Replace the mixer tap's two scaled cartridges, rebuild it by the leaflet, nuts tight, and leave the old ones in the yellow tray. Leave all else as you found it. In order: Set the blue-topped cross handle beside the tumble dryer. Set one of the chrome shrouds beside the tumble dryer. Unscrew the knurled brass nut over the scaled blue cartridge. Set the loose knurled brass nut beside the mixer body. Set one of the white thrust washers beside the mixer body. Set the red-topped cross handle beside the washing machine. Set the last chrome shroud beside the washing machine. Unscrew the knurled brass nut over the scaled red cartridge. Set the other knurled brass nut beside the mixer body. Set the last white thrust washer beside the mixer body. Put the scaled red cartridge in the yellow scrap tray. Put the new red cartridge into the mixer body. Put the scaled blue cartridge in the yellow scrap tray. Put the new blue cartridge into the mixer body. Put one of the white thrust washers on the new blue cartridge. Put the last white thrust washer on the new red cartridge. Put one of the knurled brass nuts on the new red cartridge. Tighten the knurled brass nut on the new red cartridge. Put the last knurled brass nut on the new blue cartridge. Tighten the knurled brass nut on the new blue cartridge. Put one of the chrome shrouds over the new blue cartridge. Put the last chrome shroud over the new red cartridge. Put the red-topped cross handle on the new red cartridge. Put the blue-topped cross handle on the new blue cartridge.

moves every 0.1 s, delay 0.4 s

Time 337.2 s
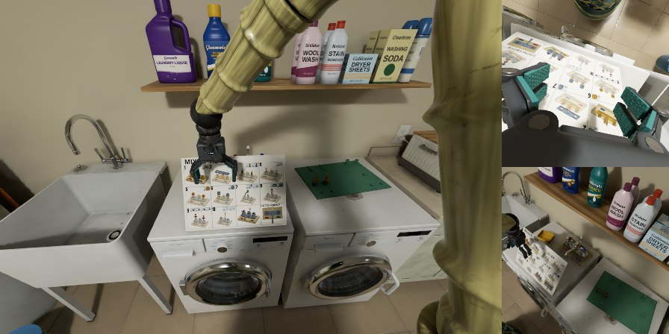C534 R468595371500600500401500489112e536468300

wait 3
R501499500
R501499499
R502499499499500501500e508501504
R502499499e511502506
R504499500498499500500e511502506
R504498499498499500500e512502506
R504497498498499501500e515502506
R506498498e516502506
R507498499498499501500e517503507
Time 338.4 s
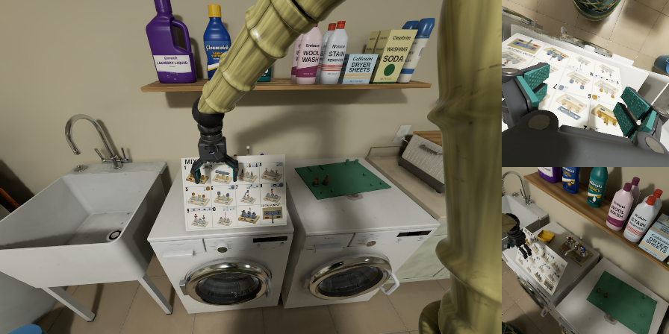C534 R469594370499600499401499489112e539468301

R507497499498499501500e519504508
R507497499498499501500e521504509
R508497499498499501500e522505509
R509497499497500502500e524506510
R510497499497500502500e526507510
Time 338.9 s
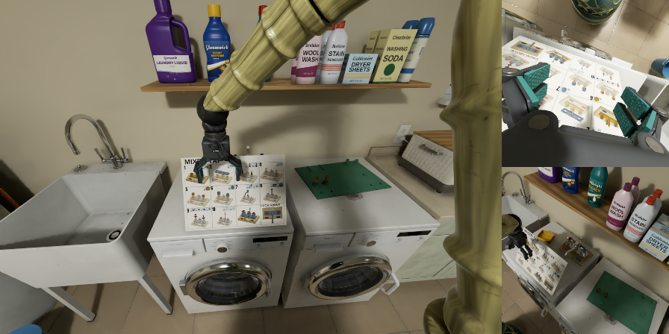C534 R472593370498600496401497487112e549469305

R512496500498499501500e527508510
R513496500498499501500e529509510
R513496500498499502500e530510510
R515496501498499502500e531511510
R516496502498499502500e532513509
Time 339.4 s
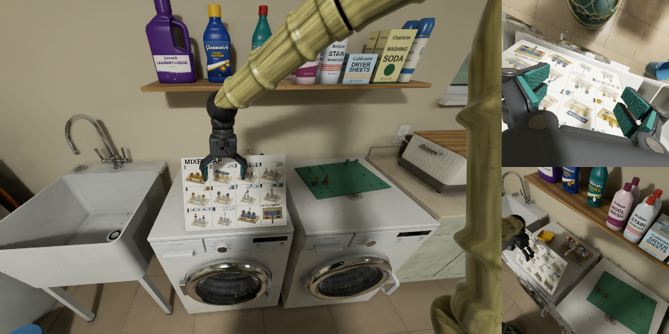C534 R476592369495600492401494486112e559472309

R517495502498499502500e533514509
R518496502498500502500e534516509
R519496503498500502500e535517508
R521497504498500502500e535519507
R522497504e536520506
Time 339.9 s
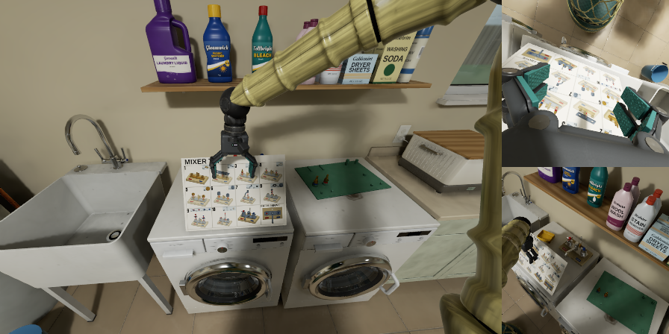C534 R484589370492599488402490484112e576478314

R523497504499500502500e537521506
R525497504499501502500e538522504
R526498504e538524503
R527499505500501501500e537525502
R528500506500501502500e537526500
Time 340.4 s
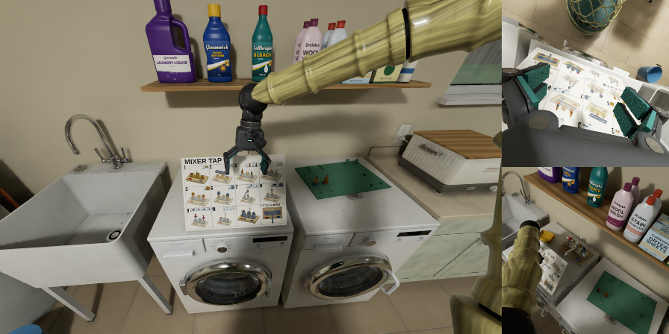C534 R495587372488598485402486485112e595487318

R530500506500502502500e537527498
R532501506500503501500e537528496
R533502505500503501500e536529495
R534502505500503501500e536530493
R535503505501503501500e535531491
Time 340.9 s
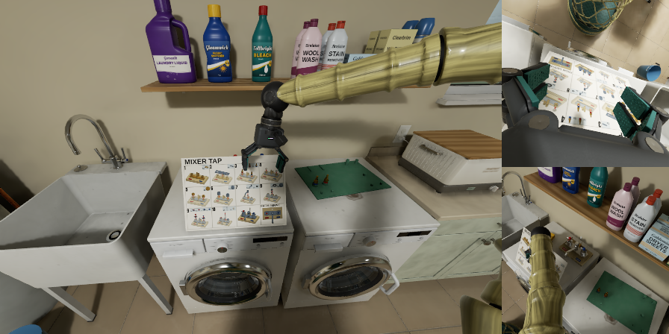C534 R509586375485598485402483486112e616500319

R536504505501504500500e534531490
R537505504501505500500e533532488
R539506504501505500500e532532486
R540506503501505500500e531532484
R540507502501505500500e529531483
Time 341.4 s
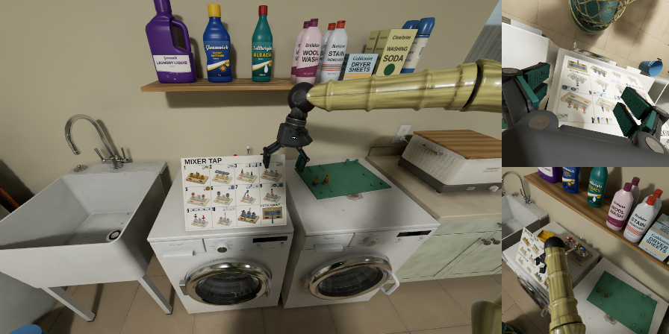C534 R528587378481597487402480492112e636516315

R540508501501506499500e528532481
R541509500501507499500e527532479
R542509499501507499500e525531478
R543509498501507499500e523530477
R542510497501507498500e523531475
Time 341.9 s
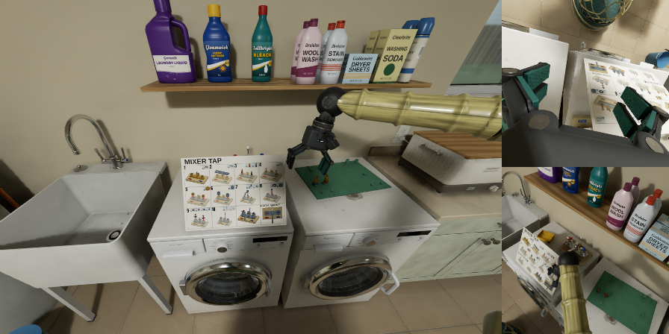C534 R549591380479597491402479501112e653534307

R542510495501507498500e520529475
R542511493501508498500e519527472
R542511492501508498500e517527472
R542511491500508497500e516527472
R541511490500509497500e514526472
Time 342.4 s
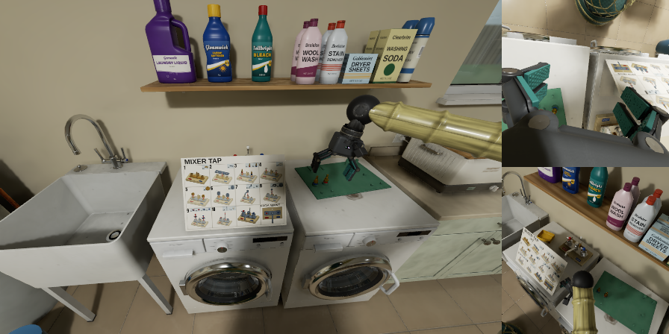C534 R573596379479598495403480513112e667551295

R540511489500509497500e512525473
R539511487500508497500
R539511486500508497500
R537510485500508497500
R536510484500509497500
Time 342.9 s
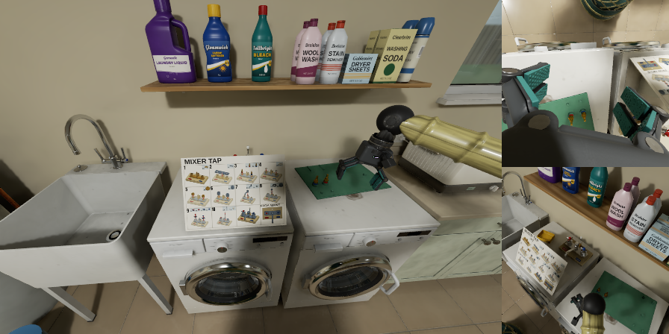C534 R596602375482598500406483528112e676566279

R534510483499509497500
R532510483499508497500
R531509483499507497500
R530508483499507497500
R528507482499507497500e503511475
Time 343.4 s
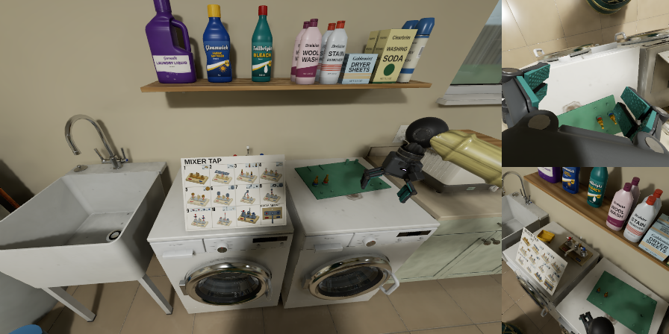C534 R618608368487599502411487543112e681578263

R526507482499507496500
R524507482499507497500
R522505484499506497500
R520505484499506497500
R518505485499506498500
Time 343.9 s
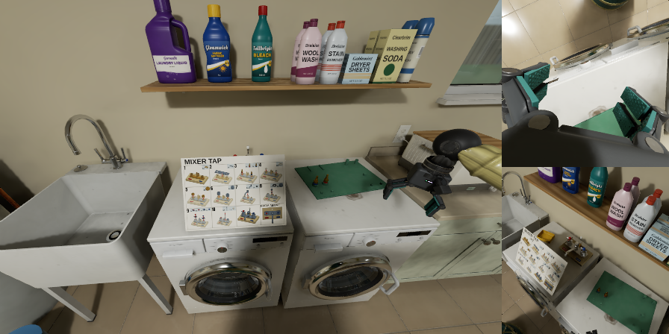C534 R635613358491600503417491555112e683587249

R516504485499505498500
R515503487499504498500e499504486
R513503489499504498500e499502488
R510503489499504498500e499503489
R508502490499503498500e499504491
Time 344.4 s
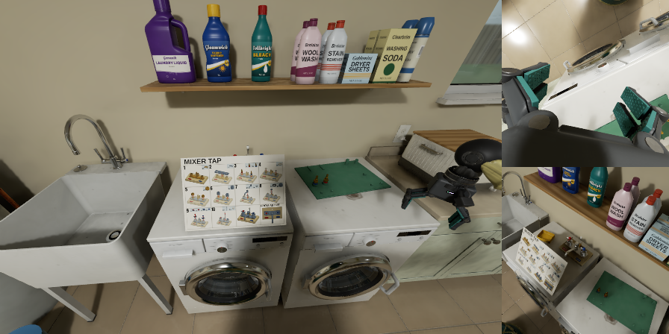C534 R647616350496600502424496565112e683592238

R506501492e499503493
R504500495500502499500e500500492
R502500496e500500494
R500500497e499502498
hold
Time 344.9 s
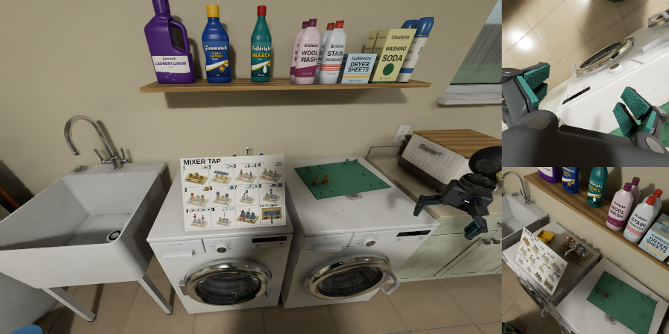C534 R653619343499600500429499570112e682595231

hold
hold
hold
hold
hold
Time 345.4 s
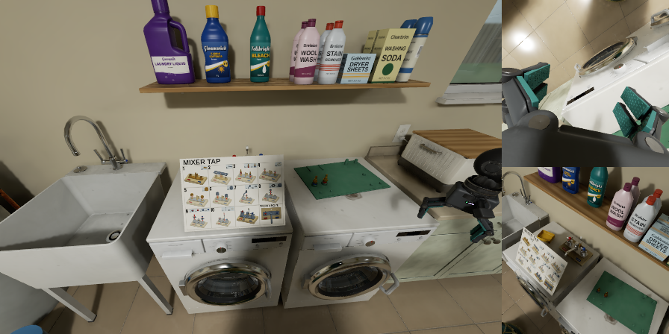C534 R655619341500600500430500572112e681596229

hold
hold
hold
B502500503
B508500513
R499500501 B516500528
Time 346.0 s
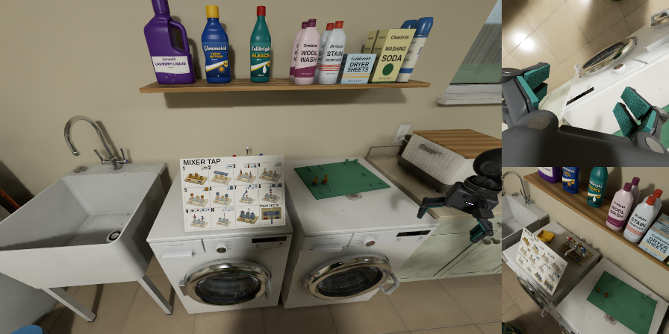C534 R655619341500600500430500572112e681596229

R497501504 B525501543
B532502555
R496499503 B537502564
B540503568
B541503570
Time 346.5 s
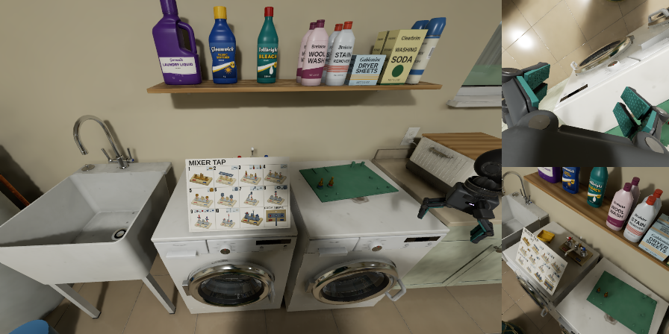C534 R655619342500600501430499572112e681596229

R492497500 B540502566
B537502559
B531502551
B523501538
R492496497 B513501522
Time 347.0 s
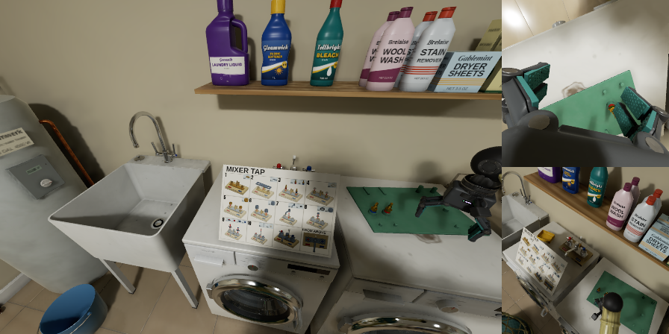C534 R650621341499600500430499572112e675595229

hold
R497497496
hold
hold
hold
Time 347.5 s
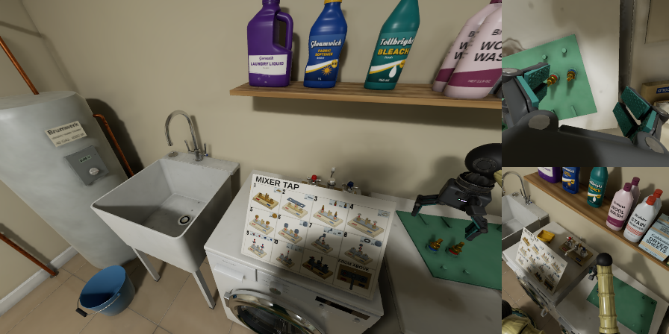C534 R644621340500600500430500572112e671595229

hold
hold
hold
hold
R499504512500493501496
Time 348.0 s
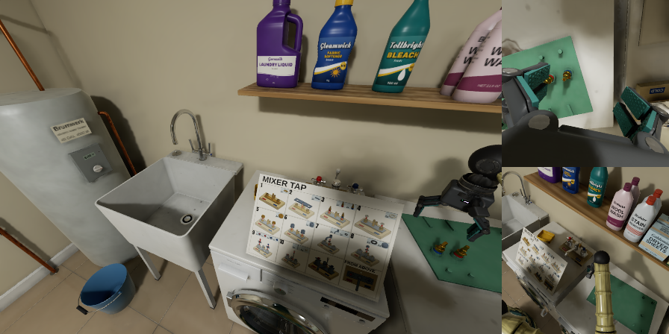C534 R649619341501600500430500571112e677595230

R490503524500486501488
R479500535500480500500
R471498540500476500493
R466496542500474500500
R466496543501474499492
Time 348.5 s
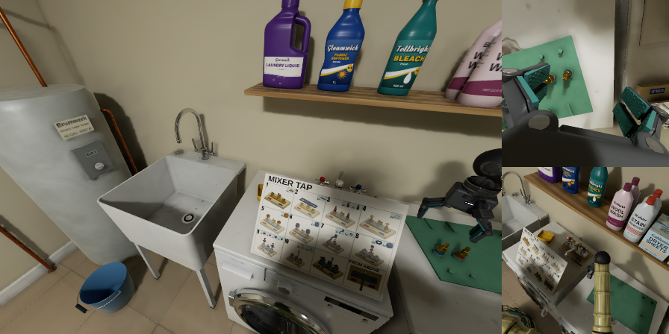C534 R655619343500600500427499569110e683595231

R466497543501474499500
R466497543501473500492
R467497542501473500500
R469498543501474500492
R470499543501474500500
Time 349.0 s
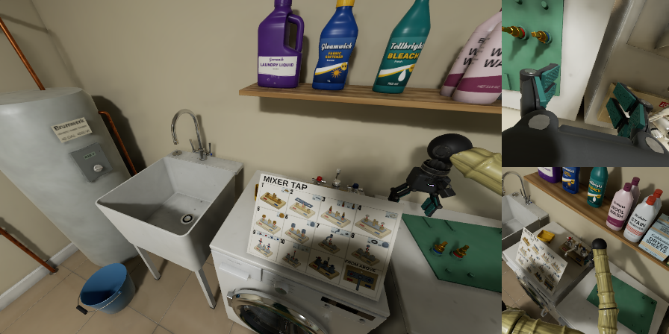C534 R638620364499600499405499532087e678584254

R472500542501475500496
R478501535501479500500
R486501526501484501500e491496521
R495501514e496503510
R503502504501498501500e500504501
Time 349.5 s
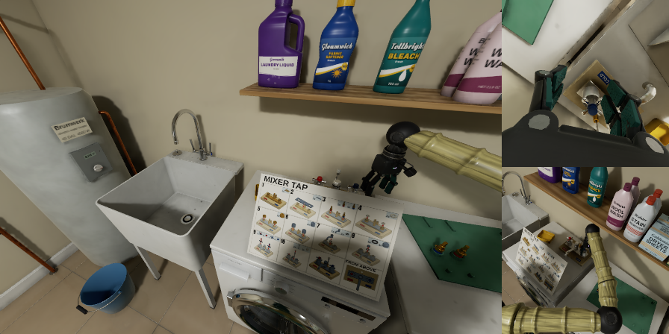C534 R622619387500600499402499483072e672571280

Re502502496
R501500499501500500500
hold
R494498500
R491504500501499499500
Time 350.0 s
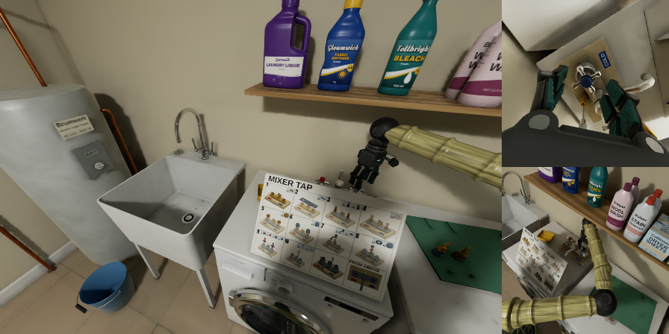C534 R619619399499600499408499460068e672568291

R489511499501498498500
R492517499
R497520499
R502516499
R504509500
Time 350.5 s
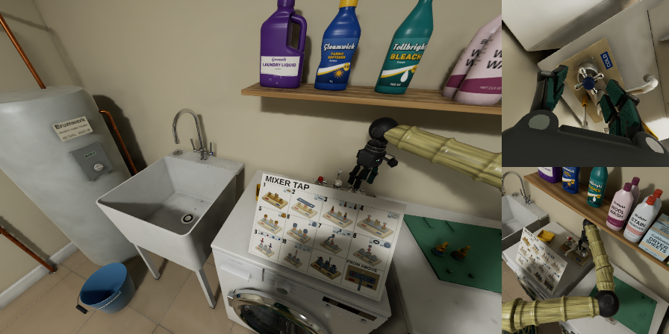C534 R616620399499600500409500459068e669568291

hold
hold
R497499500500500500473
hold
hold
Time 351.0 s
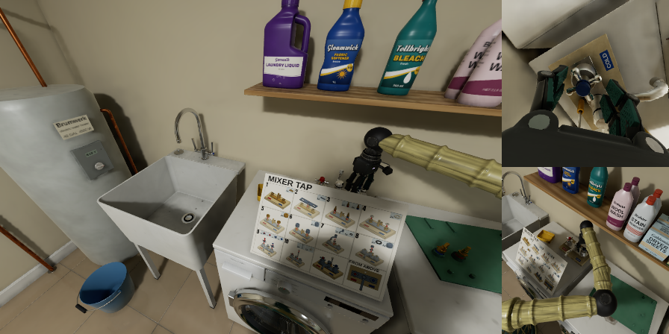C534 R617628399501600501409501458068e672569292

R499499499
hold
hold
R499486499
R500474497500499500500
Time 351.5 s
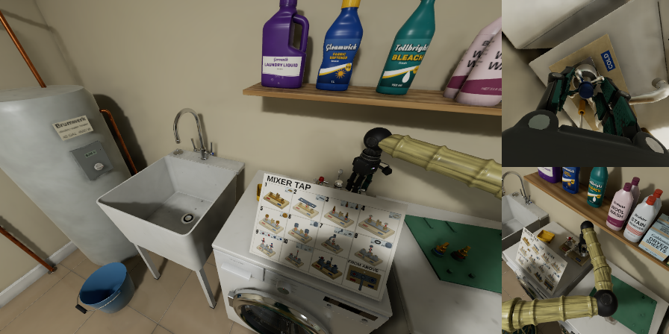C534 R616628399501600501409501458049e671569292

R504475491500496500500
R509487483500492500500
R517501474500487500500
R524512466499483500500
R527517462499482500500
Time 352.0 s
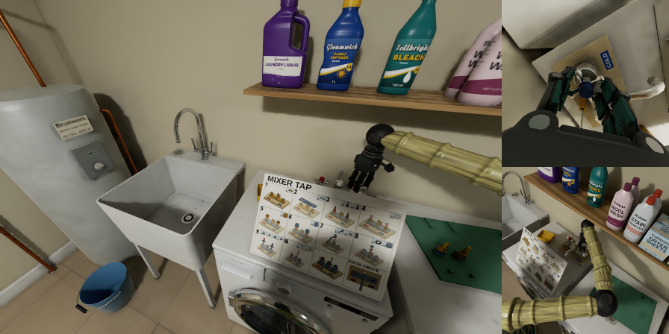C534 R617623399500600501409501458049e672568291

R526517462499482500500
R524516462499482500500
R524516462500481499500
R525516462500481500500
R525517463499482500500
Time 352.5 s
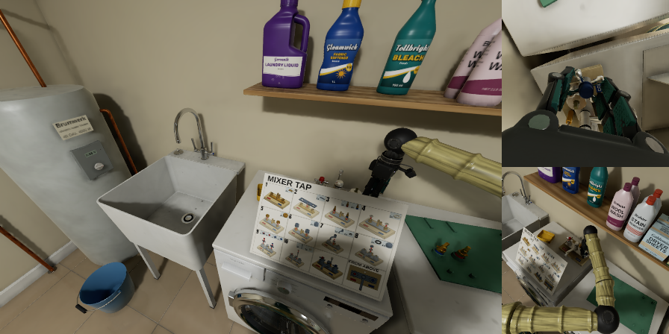C534 R627624384500600501423501437049e678574275

R523522465499483500500e504516457
R521527469499485499500
R514529479500490499500
R506527490500495500500
R500517497
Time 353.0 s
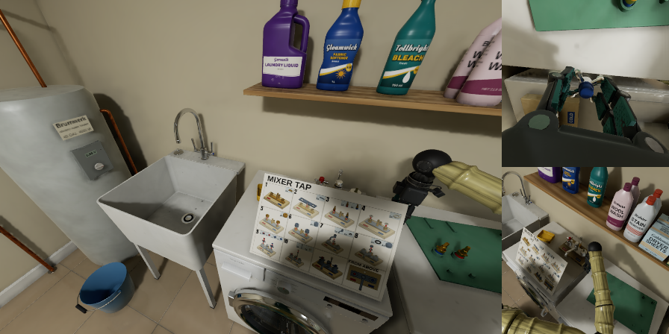C534 R641634364500600501449501414049e683586251

hold
hold
hold
hold
hold
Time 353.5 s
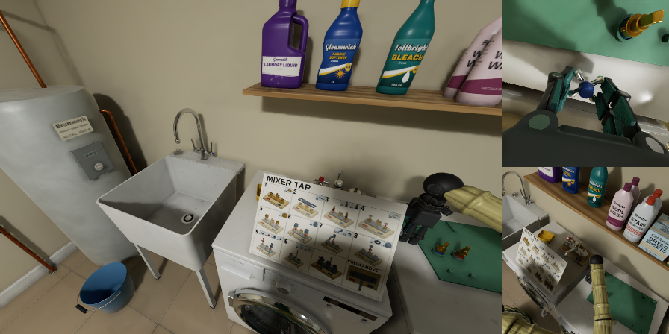C534 R647648354500600500464500407049e682590239

R497498500
hold
R498499501
hold
hold
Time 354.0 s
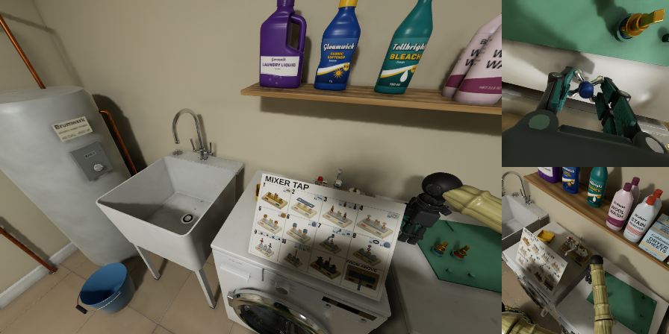C534 R645648354500600500464501407049e680590239

hold
R500501499
R500504499
R501506499
R501506500
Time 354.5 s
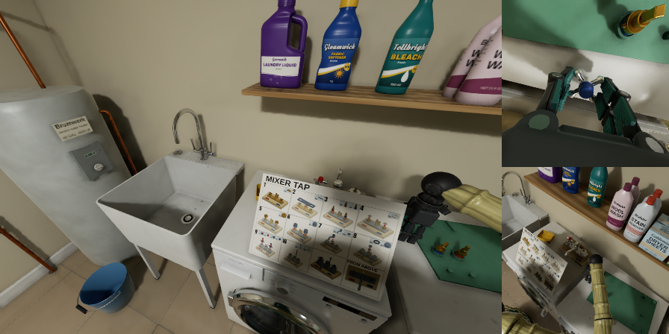C534 R646647355500600500464501407049e681590240

R501506500
R501506500
R501505499
R500505499
R500504500
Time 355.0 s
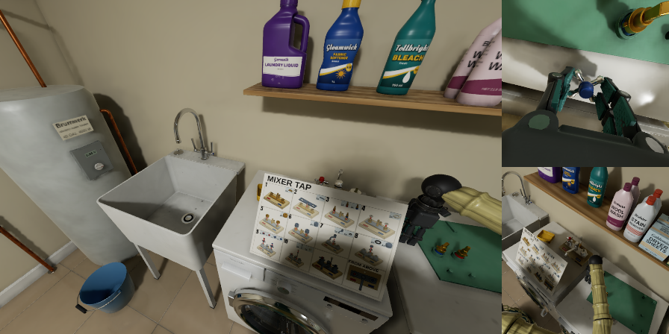C534 R647649355500600500464501407049e683590240

R499499500
hold
hold
hold
hold
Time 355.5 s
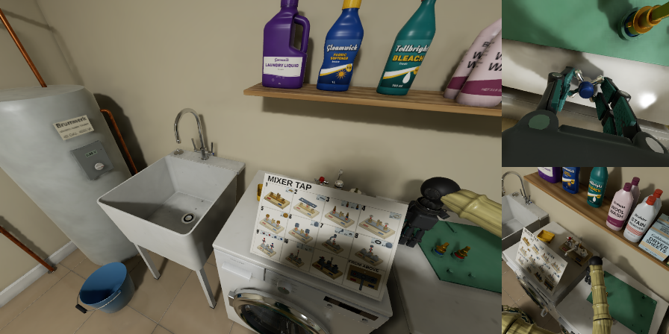C534 R648651355500600500464501407049e684590240

hold
R498499500500500500519
hold
hold
hold
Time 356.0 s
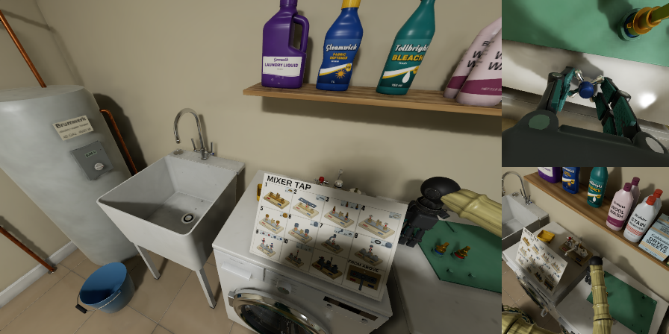C534 R648651355500600500464500407049e683590239

hold
hold
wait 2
R501500499
hold
hold
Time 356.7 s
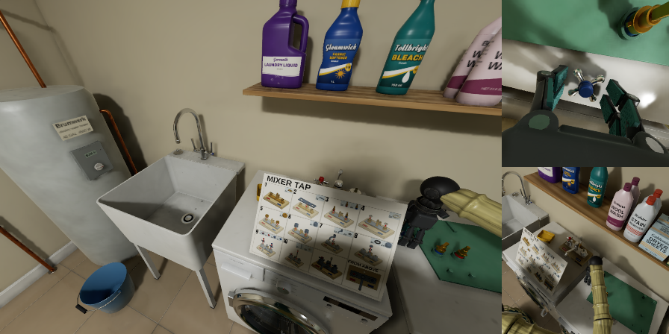C534 R647651355500600500464500407068e683590239

R500500500
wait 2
R499488499
R499474500
R496464505500502499500
R491461511500506499500
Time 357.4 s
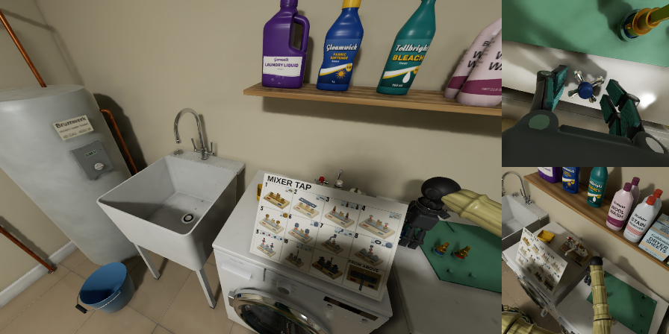C534 R648651355500600500464500407068e683590239

R483468521500510500500
R478479529500514500497
R474487534499517500500
R474490534499518500500
R474490534500518500500
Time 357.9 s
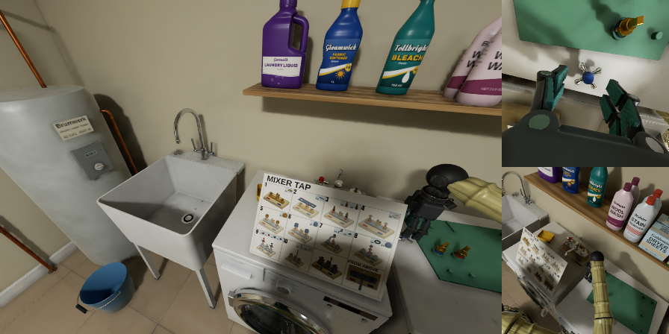C534 R646638357501600501460501408068e682589242

R475490534501517500500
R475490534501517500500
R475491534501517500497
R476491534501517500500
R477491534500517500500
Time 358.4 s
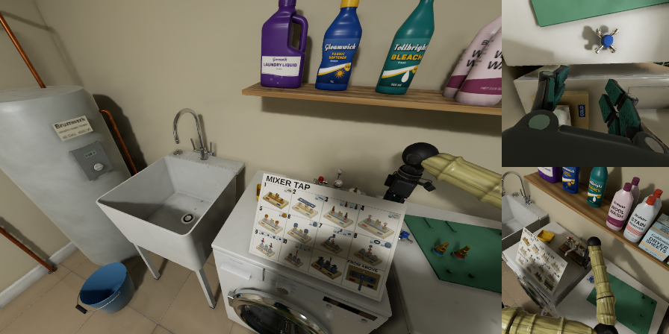C534 R633630374500600500434500425065e680580263

R480493529500515500500
R485495522501512500500e490494523
R492496512501507500500
R496497504
hold
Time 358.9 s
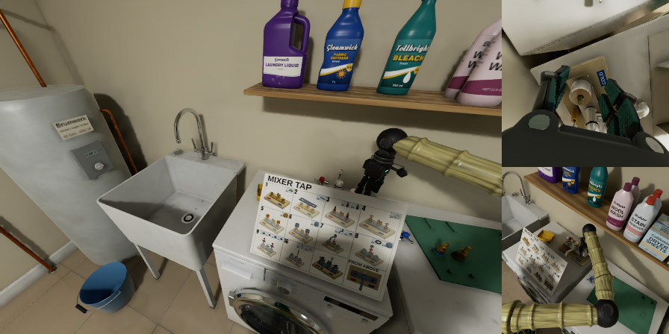C534 R620624394500600499412500452062e674569288

hold
R500508500
R500517500
R500523500
R499524499
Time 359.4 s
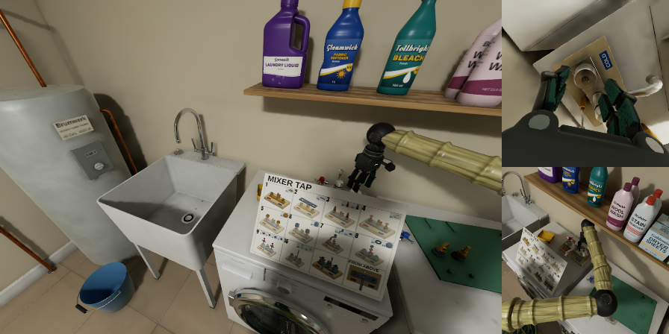C534 R617623399500600500408500460062e672568292

R499523499
R500520500
R500513500
R499507500
hold
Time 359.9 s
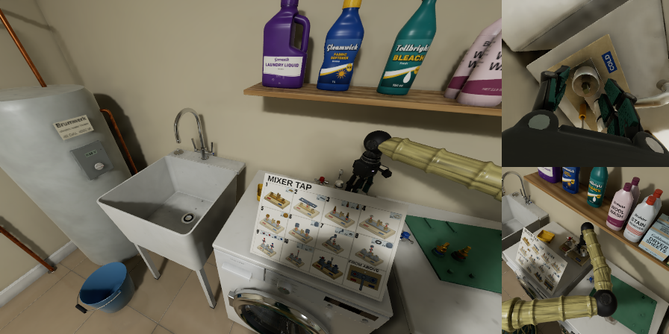C534 R617634399500600500408500460062e672570292

hold
R499499499500499500476
hold
R500499500500500500500
hold
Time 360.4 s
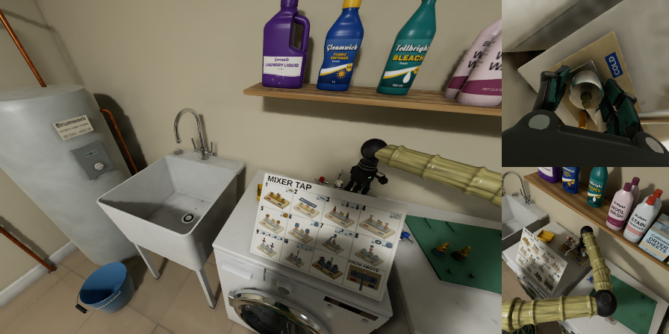C534 R617639399500600500408500460062e672571292

R499499500
hold
hold
R499484500
R499467500e501496497
R500454499e501495497
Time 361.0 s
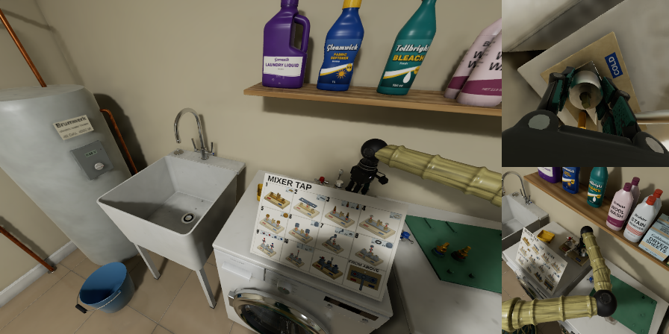C534 R617639399500600500409500459048e672571292

R503453499
R511465499
R521483497
R534504496
R543518495
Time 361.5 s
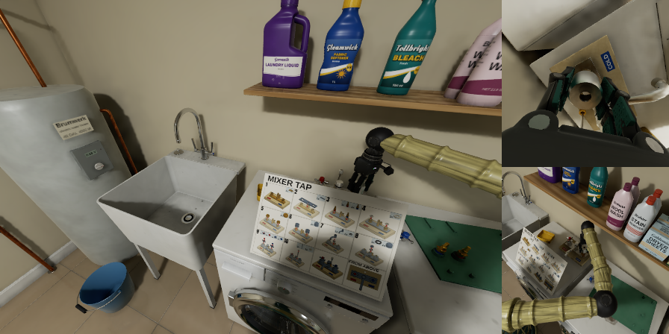C534 R618625399500600500409500459048e672570291

R547525494
R547525494
R547526494
R546525494
R544528495
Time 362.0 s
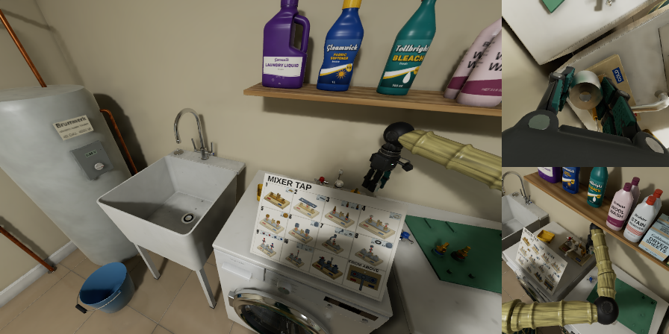C534 R637625397500600500409500459048e675572283

R539532495
R525535497
R511534498
R501523499
R497510499
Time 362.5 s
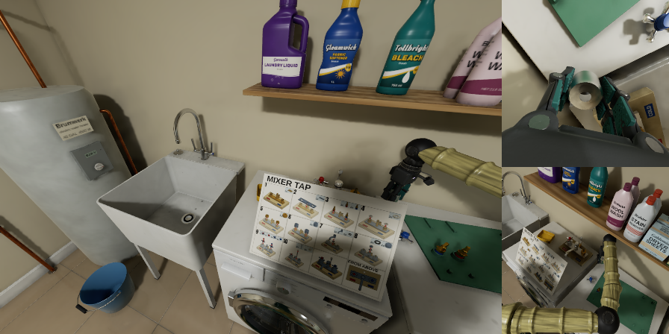C534 R659639395500600500409500459048e677576276

R495501499
R494500499500500500515
hold
hold
hold
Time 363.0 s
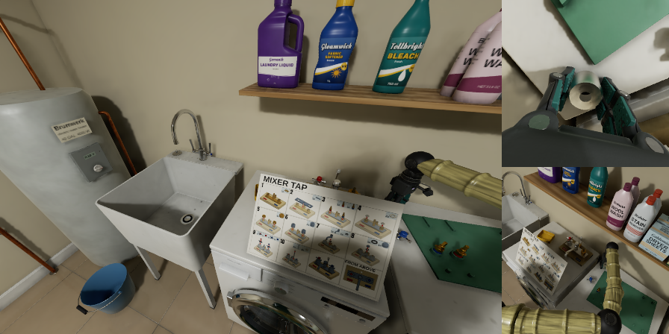C534 R661652394500600500409500459048e673578275

hold
hold
hold
hold
hold
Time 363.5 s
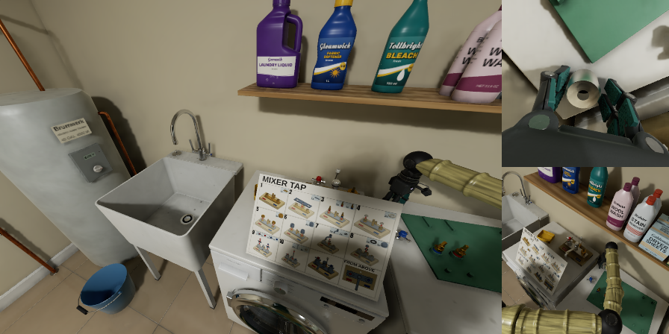C534 R659652393500600500409500459063e672578274

hold
R501502500
hold
hold
hold
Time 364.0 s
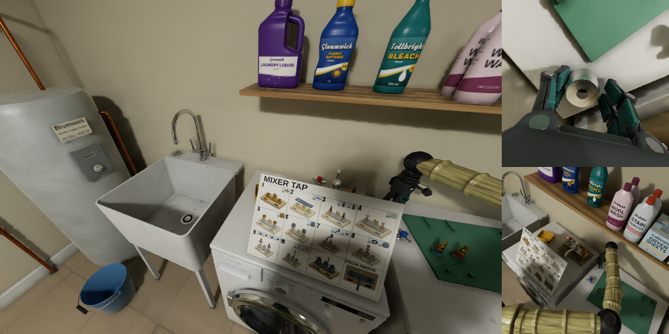C534 R660652394500600500409500459063e674578275

R500488499
R499473499501501500500
R496461500501505500500e502501497
R492458500500511500500
R484467502499523500500
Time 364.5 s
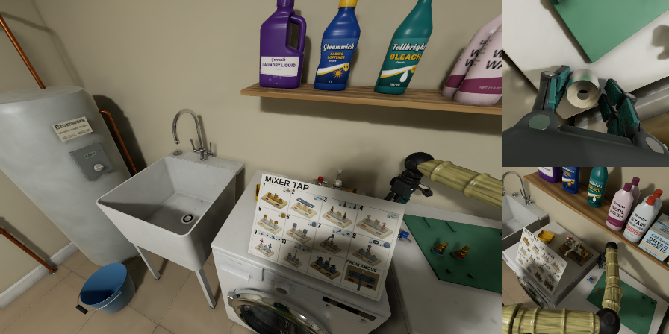C534 R662652394500600500409500459063e675578275

R475476503499534500497
R470487503499541500500
R469491503500543500497
R470494503500544500500
R470494503500544500500
